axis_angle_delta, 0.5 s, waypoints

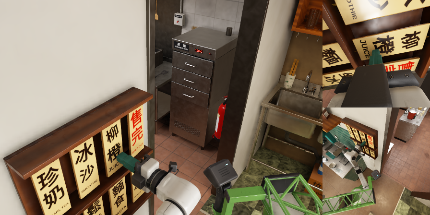R 405 563 1597, 71 70 5, -3 -4 100, 0. Camera -212 537 2175, 83 -12 -54, -14 -99 2

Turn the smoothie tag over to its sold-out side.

position: -6.3 2.4 -0.1; rotation: -0.19 -0.54 -0.82 0.2
